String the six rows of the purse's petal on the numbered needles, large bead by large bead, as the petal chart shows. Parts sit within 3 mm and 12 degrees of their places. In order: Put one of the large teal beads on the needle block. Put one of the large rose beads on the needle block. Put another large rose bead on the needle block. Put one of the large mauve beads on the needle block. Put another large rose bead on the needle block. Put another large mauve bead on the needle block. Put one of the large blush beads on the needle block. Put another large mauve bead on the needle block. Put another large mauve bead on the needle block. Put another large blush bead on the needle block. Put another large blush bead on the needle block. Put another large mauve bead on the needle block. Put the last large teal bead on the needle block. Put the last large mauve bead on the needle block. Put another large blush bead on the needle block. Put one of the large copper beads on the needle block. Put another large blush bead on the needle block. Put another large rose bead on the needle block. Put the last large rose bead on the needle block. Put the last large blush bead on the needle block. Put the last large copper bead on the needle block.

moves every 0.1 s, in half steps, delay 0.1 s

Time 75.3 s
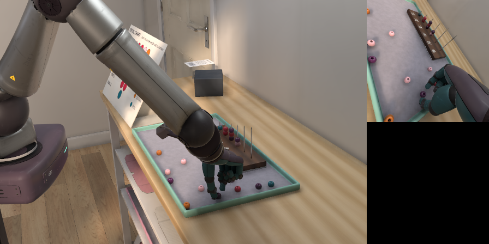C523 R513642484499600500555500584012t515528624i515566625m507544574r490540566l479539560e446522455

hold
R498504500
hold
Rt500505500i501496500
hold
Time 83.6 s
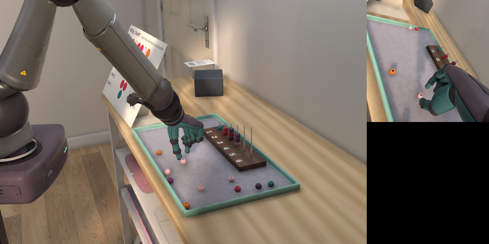C523 R493639529500600500555500584012t515527625i515566626m506543574r490540566l479539560e444516465

R498524500
R498518498
hold
hold
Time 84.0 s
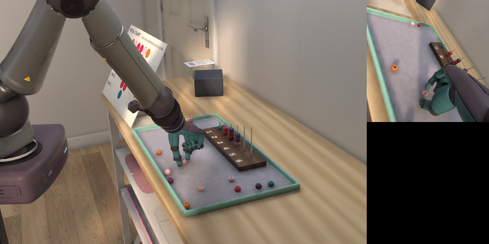C523 R493644529500600500555500584012t515527625i515566626m506543574r490540566l479539560e449521462

hold
Rt500506500i500495500
hold
Rt500505500i501494500
Rt500505500i501494500
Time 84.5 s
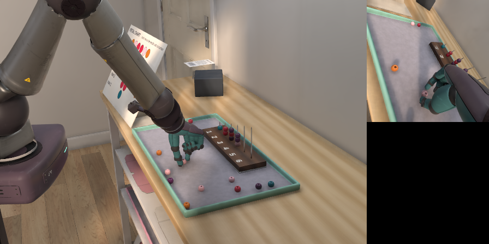C523 R493644529500600500555500584007t515531625i515564626m506543574r490540566l479539560e449522461

Rt500505500i501494500
Rt500502499i500496499
Rt500505498i501492497m500500499r500500499l500500499
Rt501509497i502489496m500500497r500500497l501500497
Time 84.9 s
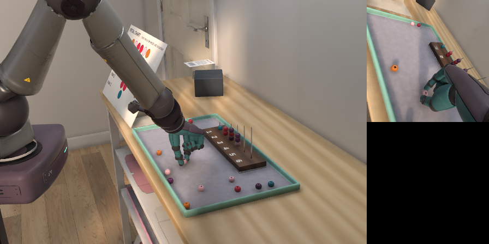C523 R493644529500600500555500584003t515534625i515561627m506543574r490540566l479539560e449522461

R498498498t501510497
R500486500t501511497m500500497r500500497l501501497
R506472502m500500497r500500497
R530452509m500500497r500500497l500500498
